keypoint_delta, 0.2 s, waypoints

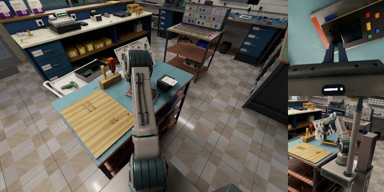R -90 633 740, 0 100 0, 78 0 -63, 11. Base. Camera 703, 0 70 71, 100 0 0

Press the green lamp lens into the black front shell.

R500502500508501494492501507 B500500500
